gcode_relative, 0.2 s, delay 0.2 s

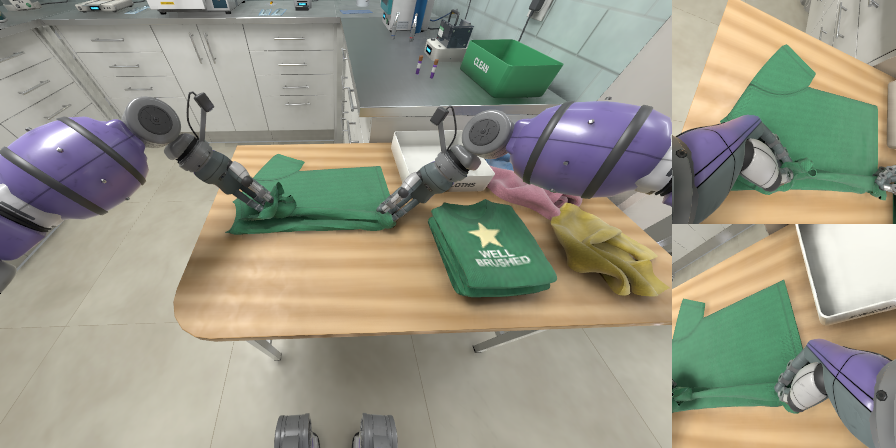R 517 -107 841, -44 78 -44, 59 -12 -80, 0, tips 14 48 121, 21 54 125, 3 58 126, -12 51 122. L 532 145 860, -39 -81 -44, -58 -15 80, 2, tips 15 -40 123, 21 -58 125, 4 -58 125, -12 -53 122. Base. Head 0 52. Camera 188 0 1206, 62 0 -78, 0 -100 0

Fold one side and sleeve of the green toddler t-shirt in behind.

T1 G91 G1 X-3.3 Y0.0 Z4.6 A0.2 B-1.2 C1.7 S0.0
T2 G91 G1 X-5.0 Y0.2 Z15.3 A0.1 B-1.7 C-2.7 S0.0
T2 M100 (thumb) 0.2 -2.2 0.2
T2 M100 (index) 0.0 1.1 -0.5
T2 M100 (middle) 0.9 1.0 -0.6
